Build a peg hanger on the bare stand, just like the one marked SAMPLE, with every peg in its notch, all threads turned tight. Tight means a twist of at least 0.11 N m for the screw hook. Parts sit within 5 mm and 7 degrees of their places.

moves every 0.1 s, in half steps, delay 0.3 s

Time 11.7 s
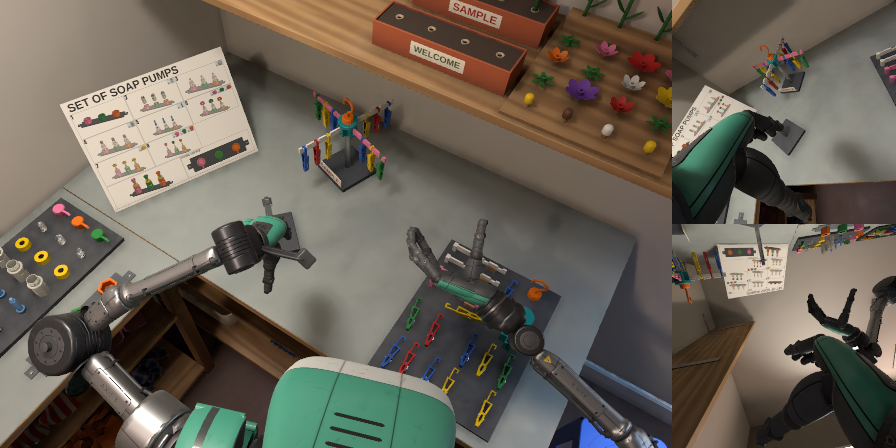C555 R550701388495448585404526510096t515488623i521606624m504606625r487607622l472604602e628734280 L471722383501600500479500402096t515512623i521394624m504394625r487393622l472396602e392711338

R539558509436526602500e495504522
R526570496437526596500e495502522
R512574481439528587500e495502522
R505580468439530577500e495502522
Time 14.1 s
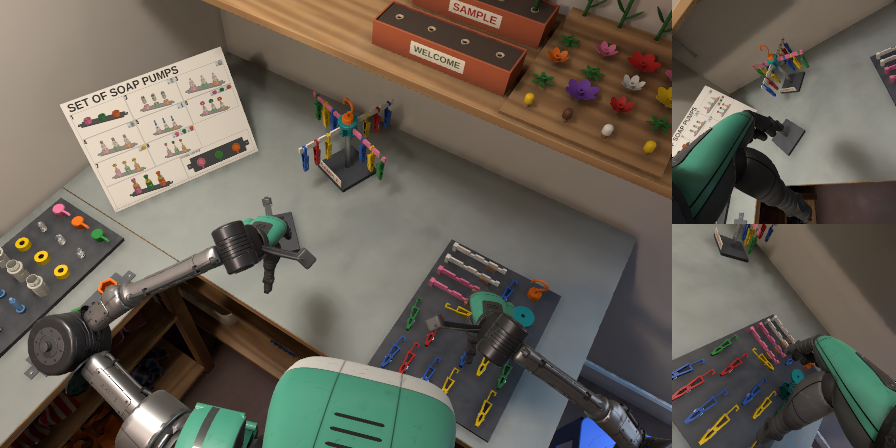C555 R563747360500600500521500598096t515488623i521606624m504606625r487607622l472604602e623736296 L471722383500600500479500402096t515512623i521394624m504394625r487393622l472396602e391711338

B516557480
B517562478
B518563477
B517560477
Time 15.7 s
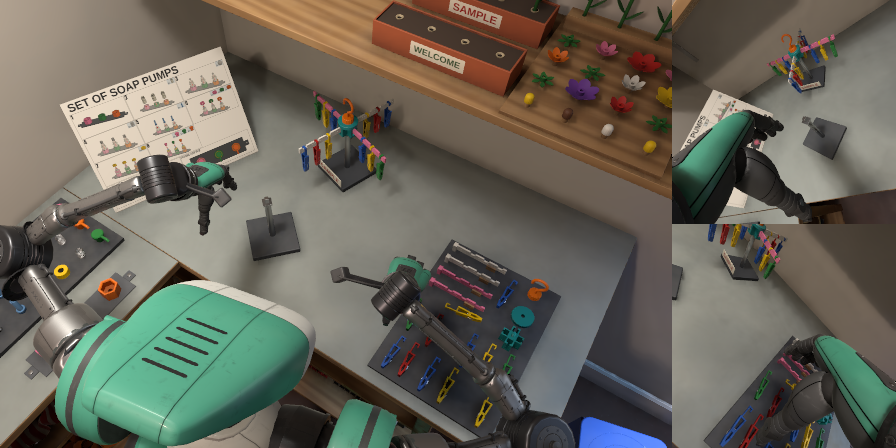C555 R527747378500600500534500594096t515488623i521606624m504606625r487607622l472604602e578736307 L440722414500600500466500406096t515512623i521394624m504394625r487393622l472396602e354711380

hold
hold
hold
Rm500497500
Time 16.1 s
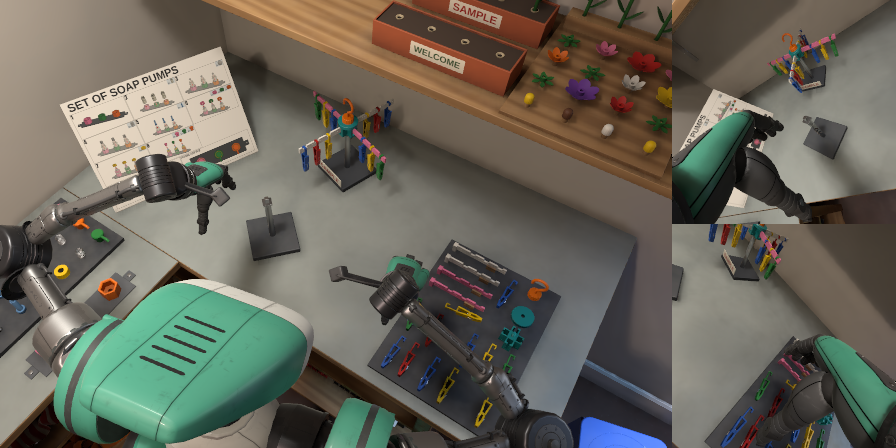C555 R527747379500600500534500594096t515488623i521606624m504606625r487607622l472604602e578736307 L439722415501600500466500406096t515512623i521394624m504394625r487393622l472396602e354711381

Ri498500500m500480498r500487501l500497502
Ri496500500m500453483r500460494l502476507
Ri495500500m502444459r502439468l506444494
Rm502460454r503448451l507439465
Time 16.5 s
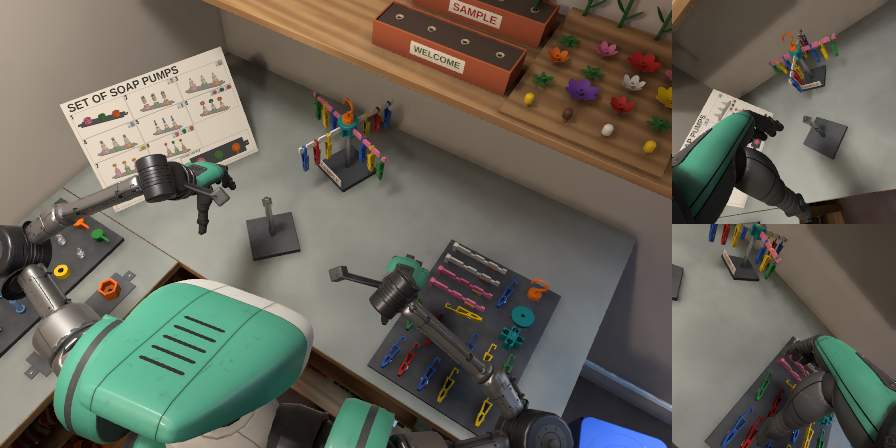C555 R527747379500600500534500594096t515488623i521606624m504604625r487606622l472604602e578736307 L439722415501600500466500406096t515512623i521394624m504394625r487393622l472396602e354711381

Ri498500500m502484467r502475452l504461454
Rr501495473l502490464
Rm500499495l500500488
Rt500501500i500499500l501501494
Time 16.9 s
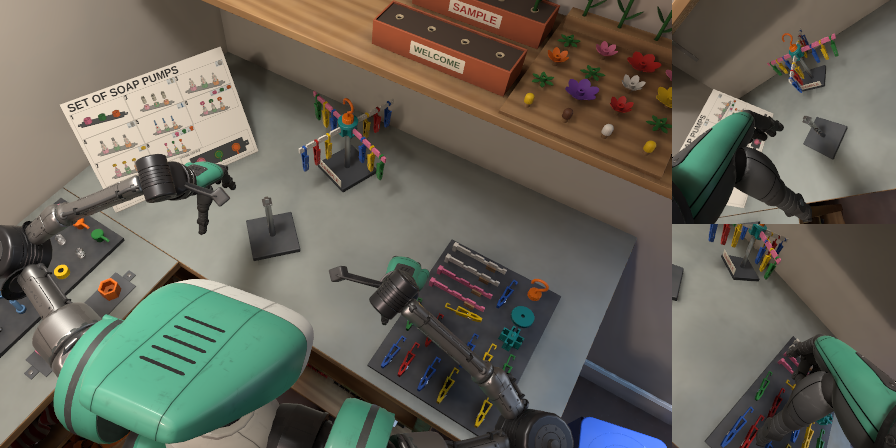C555 R527747378500600500534500594073t515488623i516605624m506547589r489545593l477549597e578736307 L439722415501600500466500406096t515512623i521394624m504394625r487393622l472396602e354711381

R511500500498506501500t500506501i500493501m500500499
R528504500496514501500t500512501i500489501
R562512499493530503500t500515501i500485501
R599520499491548506500t499513500i499486500
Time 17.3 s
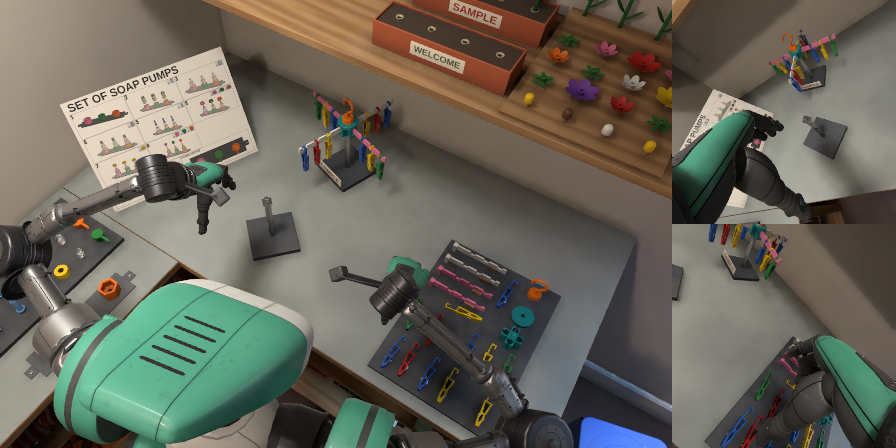C555 R527747378500600500534500594070t515489623i516604624m506543574r490540566l479539561e578736307 L439722415501600500466500406096t515512623i521394624m504394625r487393622l472396602e354711381

R624530498491560506500t499512500i499487500
R634536496493562503500t500513500i500489500
R633544494494560500500t501511500i501491500m500500499r500500499
R631550493497558497500t501500500i500499500m501500500r500500499
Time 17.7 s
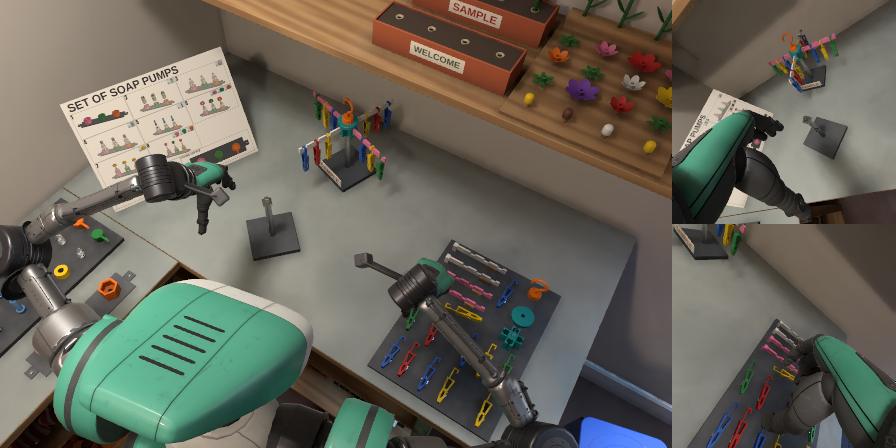C555 R542750378496600495557506582045t515505624i515587625m506544574r490540566l479539559e579735302 L439722415501600500466500406096t515512623i521394624m504394625r487393622l472396602e354711381

R627558490500554496500t500502500i500499500m500500501r500501500
R625562489503550492500t501511498i501487498m500500499r500500499
R618566488505546491500t500499500i500499500m499500500r500500501e501490470
R608568489507540491500t499500500
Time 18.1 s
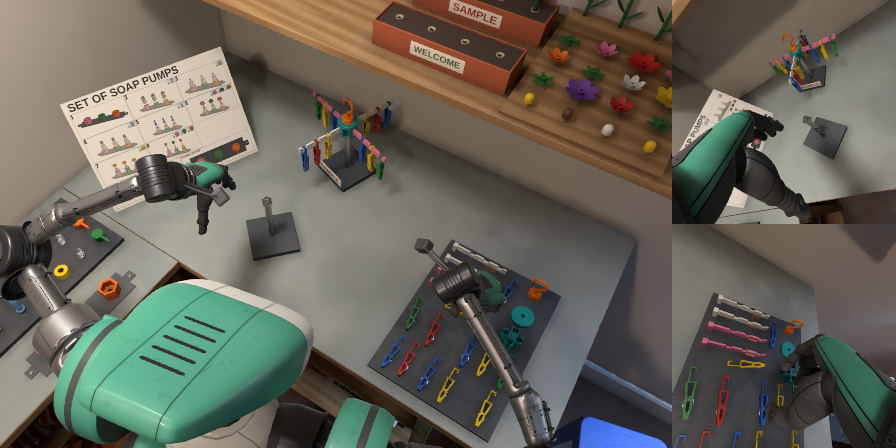C555 R568759377493600494585509552032t515514624i515578625m506544574r490540566l479539559e581733292 L439722415501600500466500406096t515512623i521394624m504394625r487393622l472396602e354711380

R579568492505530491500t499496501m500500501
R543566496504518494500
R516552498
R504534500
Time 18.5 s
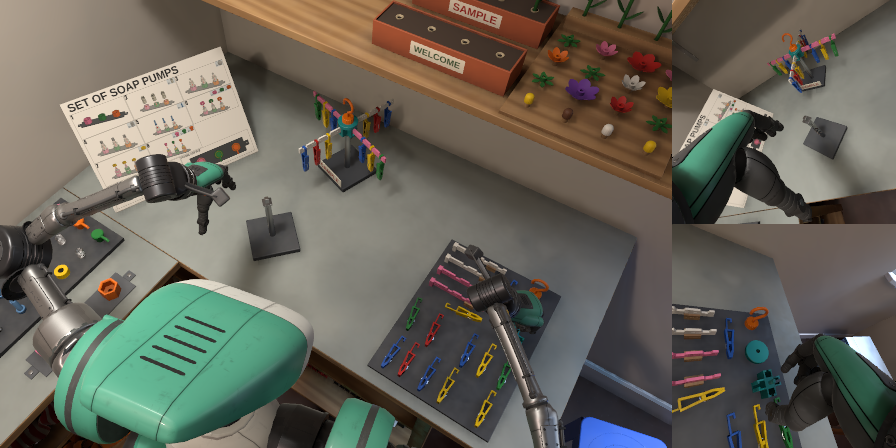C555 R592773375497600499597503524029t515516624i515576625m506544574r490540566l479539559e581732285 L439722415501600500466500406096t515512623i521394624m504394625r487393622l472396602e354711381

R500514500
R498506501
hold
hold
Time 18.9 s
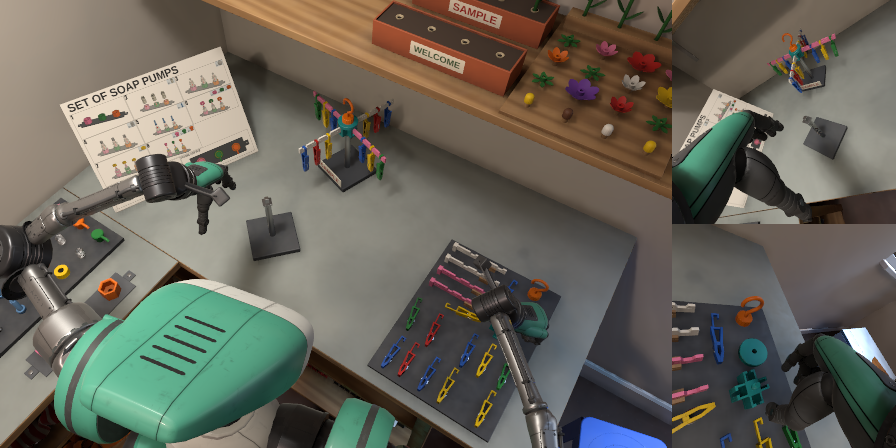C555 R595782374499600500598501519029t515516625i515577625m506544574r490540566l479539559e580733284 L439722415501600500466500406096t515512623i521394624m504394625r487393622l472396602e354711381

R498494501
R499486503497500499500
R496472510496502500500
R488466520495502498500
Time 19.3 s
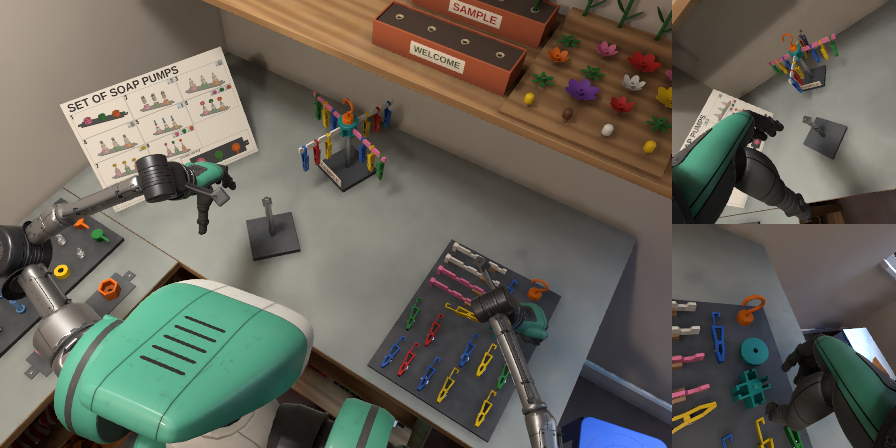C555 R595782374499600500598501519029t515516625i515577625m506544574r490540566l479539559e580734284 L439722415501600500466500406096t515512623i521394624m504394625r487393622l472396602e354711381

R481490527499498498500
R479520528503496501500
R487530520504496500500
R494520511
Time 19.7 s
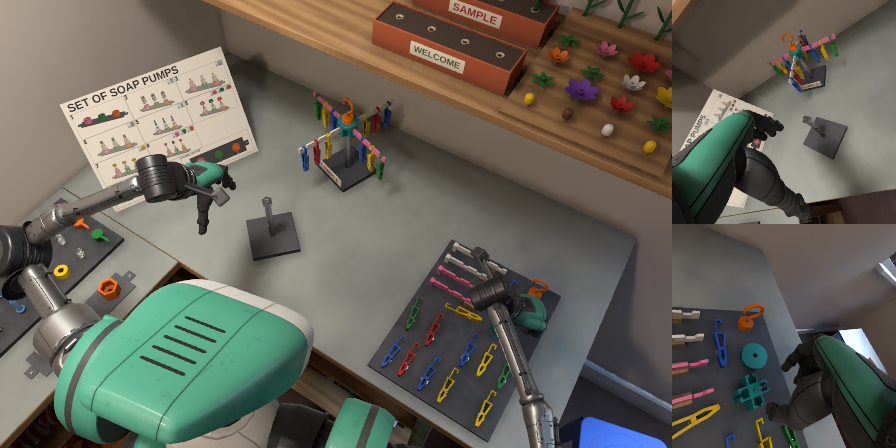C555 R594777377500600497598500518029t515516625i515578625m506544574r490540566l479539559e580735288 L439722415501600500466500406096t515512623i521394624m504394625r487393622l472396602e354711381

R497510503
hold
hold
hold
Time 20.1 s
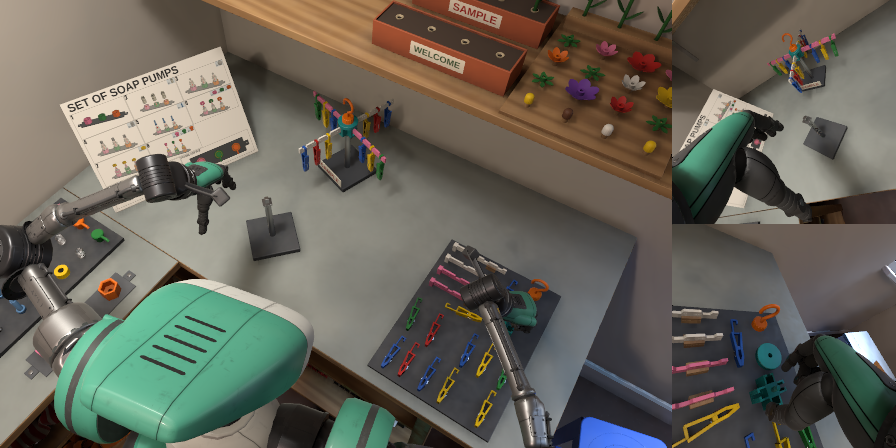C555 R591782381500600499598500520029t515516625i515578625m506544574r490540566l479539559e579739291 L439722415501600500466500406096t515512623i521394624m504394625r487393622l472396602e354711381

R501502497501500502500
R500508496
R500514496
R499518496
R499520498
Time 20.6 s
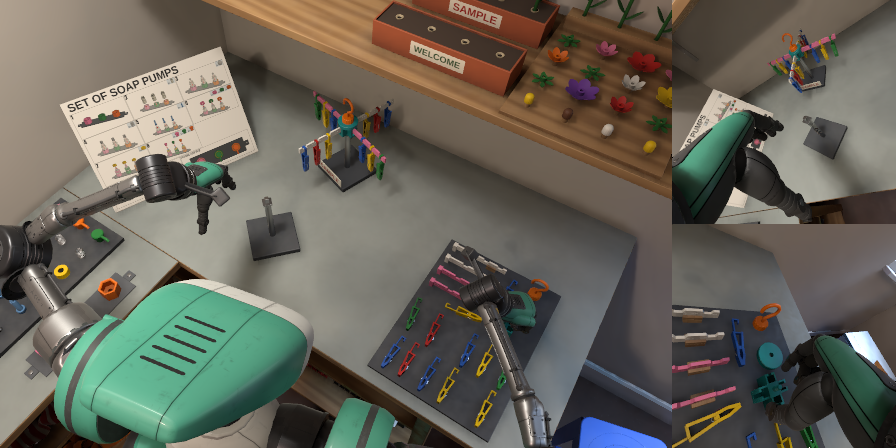C555 R591782381500600500598500520029t515516625i515578625m506544574r490540566l479539559e579739291 L439722415501600500466500406096t515512623i521394624m504394625r487393622l472396602e354711381

R499518498
R500514500
R500508500
R500504500
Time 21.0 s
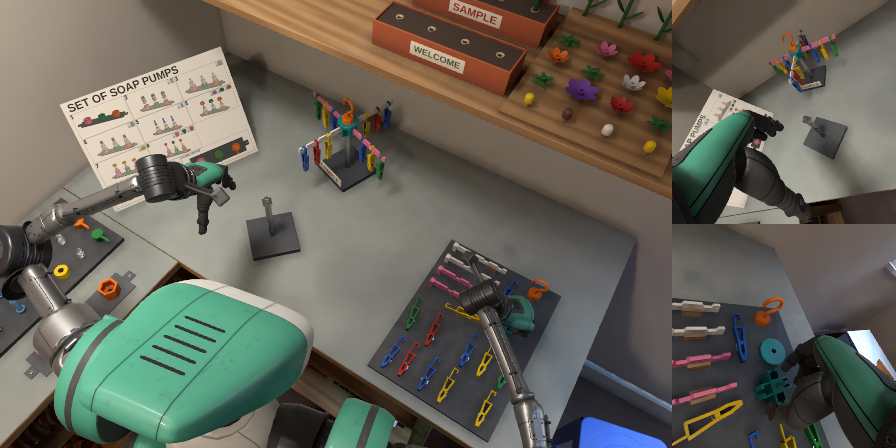C555 R591786380499600500598501520029t515516625i515578625m506544574r490540566l479539559e579739290 L439722415501600500466500406096t515512623i521394624m504394625r487393622l472396602e354711381

hold
hold
hold
Rt500507500i500496500
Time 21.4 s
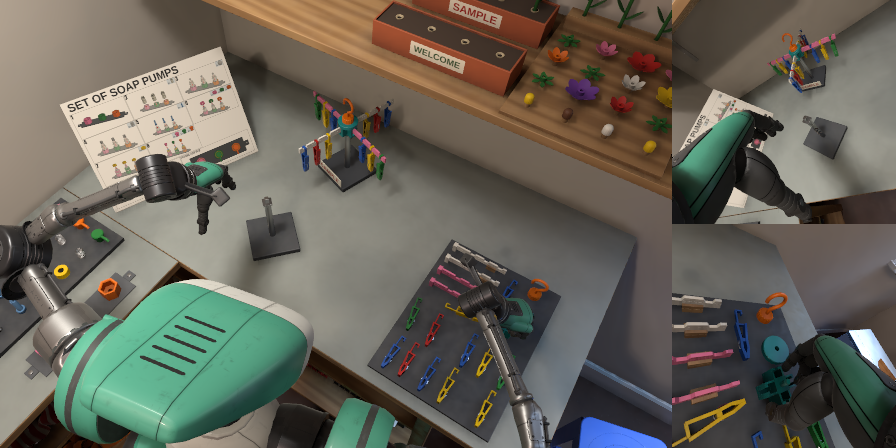C555 R591788380499600500598501520029t515516625i515578625m506544574r490540566l479539559e579740290 L439722415501600500466500406096t515512623i521394624m504394625r487393622l472396602e354711381

hold
Ri500495500
Rt500505500i500496500
Rt500504500i500496500
Rt500504500i500496500
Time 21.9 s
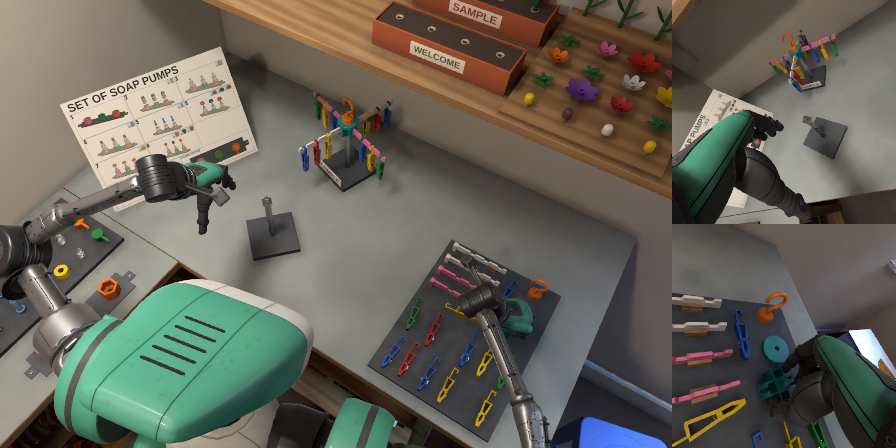C555 R591788380499600500598501520022t515522625i515574625m506544574r490540566l479539559e579740290 L439722415501600500466500406096t515512623i521394624m504394625r487393622l472396602e354711381

Rt500505500i500496500
Rt500501500i499500500
Rt500506499i500495499m500500499r500500499
Rt501511497i501489497m500500497r500500497l500500498
Rt501514496i502485497l501500497
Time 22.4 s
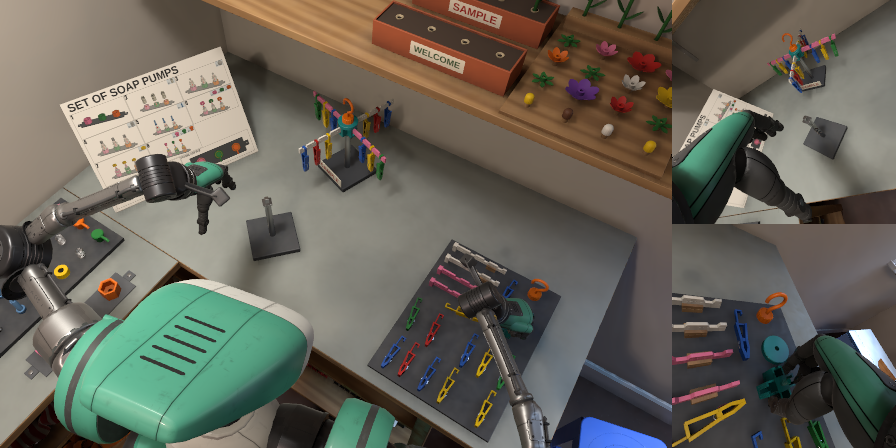C555 R591788380499600500598501520016t515526625i515571625m506544574r490540566l479539559e579740290 L439722415501600500466500406096t515512623i521394624m504394625r487393622l472396602e354711381

Rm500500497r500500497
Rt501514496i502486497m500500497r500500497l501501497
Rm500500497r500500497
Rm500500497r500500497l500500498
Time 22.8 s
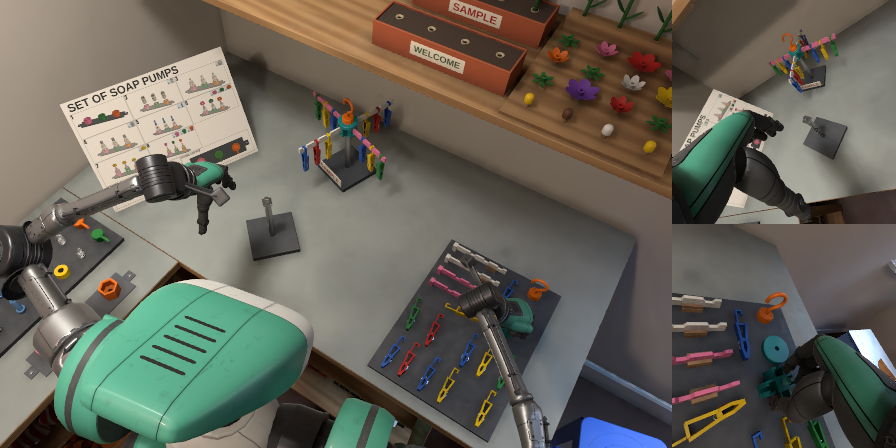C555 R591788380499600500598501520013t515528624i515569625m506544572r490540564l479539558e579740290 L439722415501600500466500406096t515512623i521394624m504394625r487393622l472396602e354711381

Rm500500497r500500497l500500498
hold
R500496500m500500497r500501497l500501498 L498500501
R500492500 L494500507500498500500
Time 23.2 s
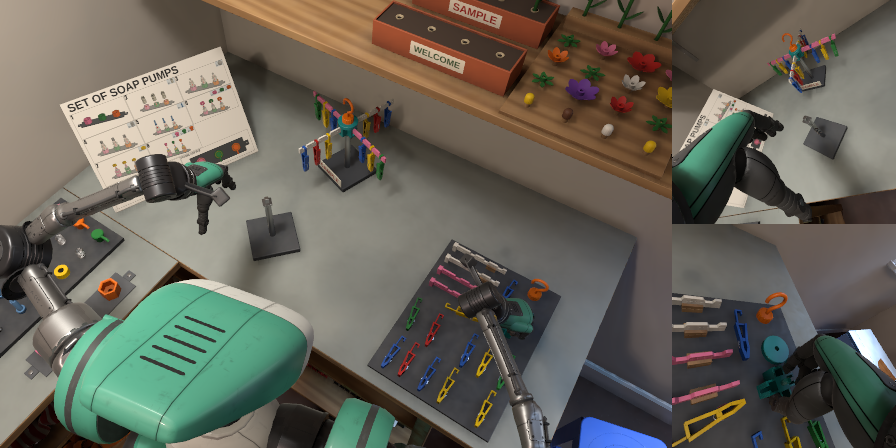C555 R591788380499600500598501520013t515528624i516569625m506544568r490540561l479540555e579740290 L439722415501600500466500406096t515512623i521394624m504394625r487393622l472396602e354711381

R500480500m500500497l500501498 L486500514499494503500
R497460499 L475502525497490503500
R487444505500494500500m500501498r499501499l500501499 L468502534497488503500
R467438515500482500500e503486512 L464502540498488505500
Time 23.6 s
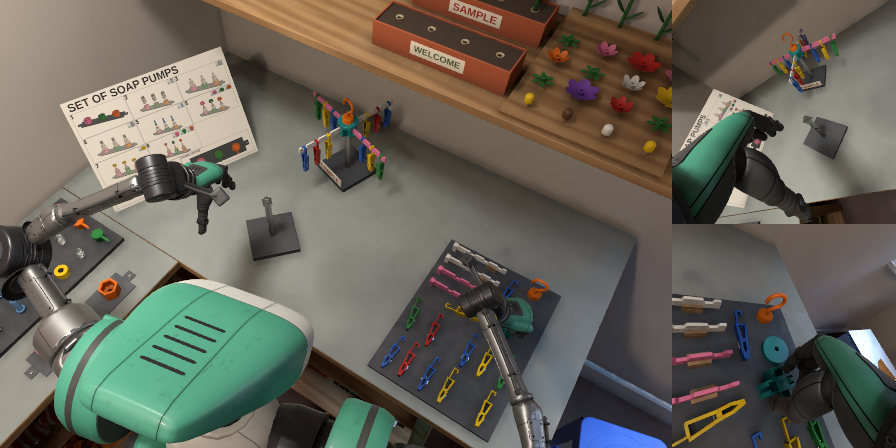C555 R591788380499600500598501520013t515528624i516569625m506544565r490541558l479540552e579740290 L439722415501600500467500406096t515512623i521394624m504394625r487393622l472396602e354711380

R439442531500468500500e502492521 L464502540500486504500
R412450544500454500500r500502499 L464502540500486504500
R393460551498446501500 L464504540499486503500
R387462556500442500500 L462502541499486503500
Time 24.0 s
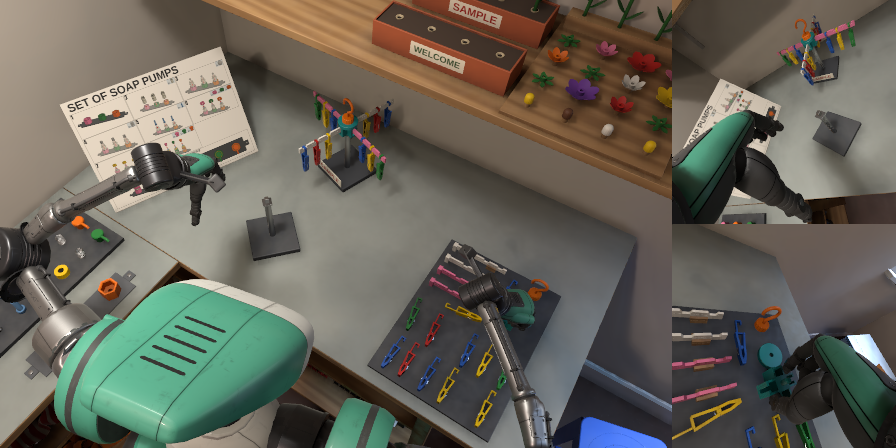C555 R588778382499600500597501525013t515528624i516569625m506545563r490541557l478542551e580738291 L433722421498600498474497404096t515512623i521394624m504394625r487393622l472396602e353712380

R387466556500442500500 L462502539499486503500
R387466556501442502500 L464502538499486503500
R387464556501440502500e483506565 L464502538499486503500
R387464556501440502500e477502567 L464502538501486502500
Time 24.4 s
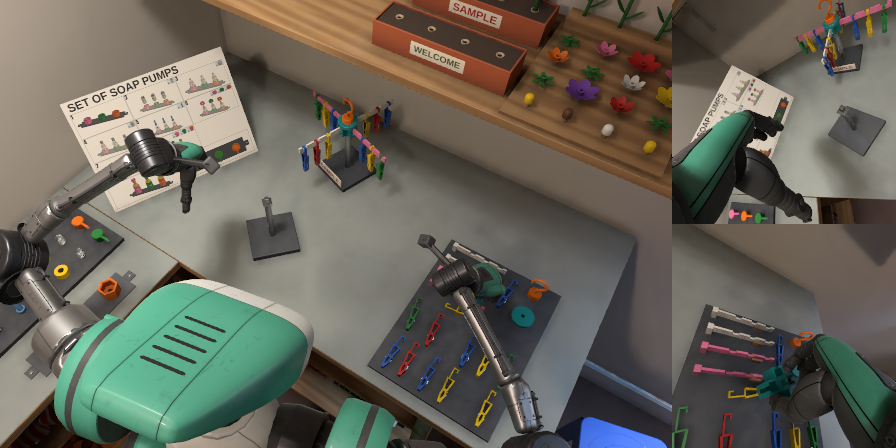C555 R568769391500600499582501557013t515528624i516569625m506545563r490543556l478542551e579740299 L425723430496600496484496401096t515512623i521394624m504394625r487393622l472396602e352712379

R387464556503442501500e472502571 L462500539501486502500
R386464554503442501500e468500575 L461500537501486502500
R386464554502442499500e462498578 L461502537501486502500
R387464556500442500500e456492578 L464500538502486499500
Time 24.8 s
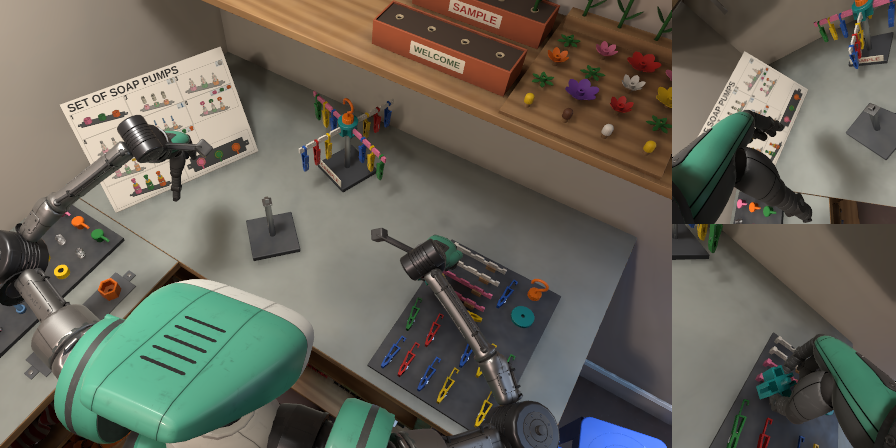C555 R545762403500600499551501586013t515528624i516569625m506545563r490543556l478542551e575742313 L418724438495600495494495400096t515512623i521394624m504394625r487393622l472396602e352713379

R387464556501442502500 L462500539502486499500
R387464556501442502500 L461500537502488499500
R387464556501440502500 L461500537502488499500
R387464556501440502500 L461500537502486499500
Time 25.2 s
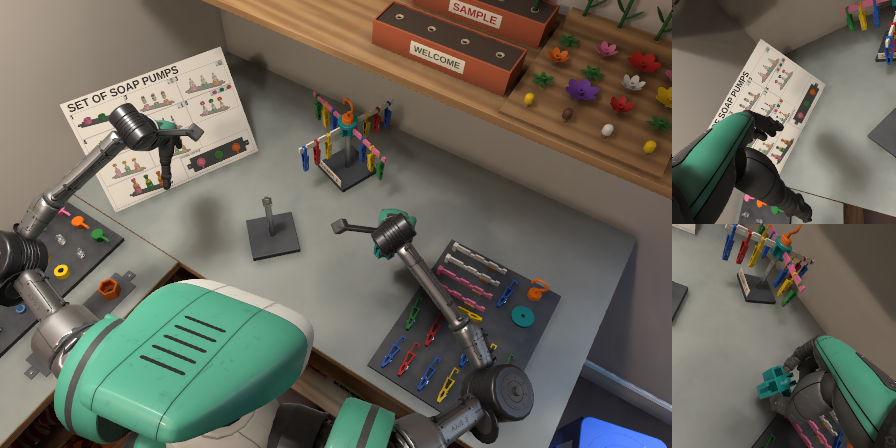C555 R522755414500600499512501599013t515528624i516569625m506545563r490543556l478542551e567741329 L410724445494600495504495400096t515512623i521394624m504394625r487393622l472396602e352713378

R387466556503442501500 L461500537502486499500
R387464558503442501500 L461498537504486499500
R389466555501444502500 L460498535504486499500
R390466554501444502500 L460500535504486499500
